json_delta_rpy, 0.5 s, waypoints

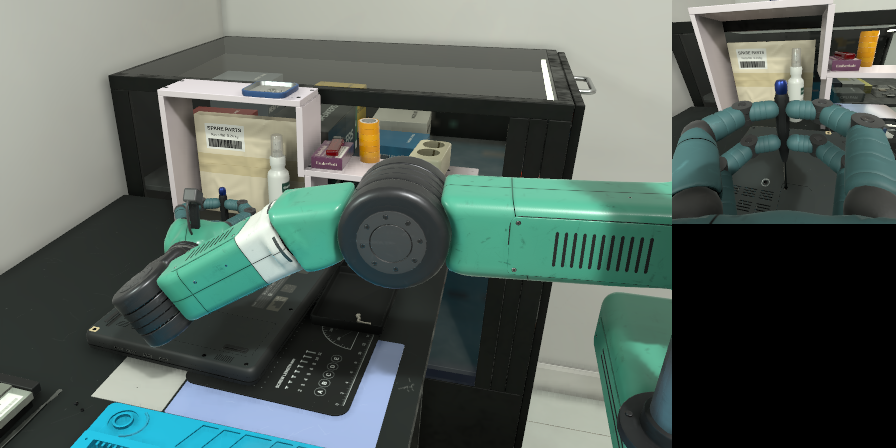R 289 692 906, 99 12 0, 12 -99 0, 5, tips 19 -11 130, 18 10 130, -18 10 130, -18 -11 130. Camera -444 314 1280, 87 24 -44, 27 -96 0

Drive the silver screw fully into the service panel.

{"arm": {"position": {"x": 0.6, "y": 2.2, "z": 10.1}, "rotation": {"roll": 0.0, "pitch": 0.0, "yaw": 11.0}, "grip": 0.00, "thumb": {"thumb_x": 0.0, "thumb_y": 10.8, "thumb_z": -6.9}, "index": {"index_x": 0.0, "index_y": -18.1, "index_z": -13.1}, "middle": {"middle_x": 0.0, "middle_y": -19.1, "middle_z": -13.2}, "ring": {"ring_x": 0.0, "ring_y": 20.9, "ring_z": -15.0}}}
